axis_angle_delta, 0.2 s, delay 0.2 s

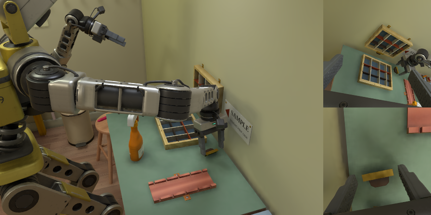R 510 -341 34, -3 -21 -98, -99 15 0, 69. L 432 128 333, 66 -59 -46, -43 -80 41, 110. Base. Camera -51 -844 666, 48 70 -52, 81 -58 -3

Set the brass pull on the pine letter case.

right position: 0.0 0.0 -0.8; rotation: -0.04 -0.96 0.28 0.1
left position: 0.0 0.0 0.0
base: 0.0 0.0 0.0
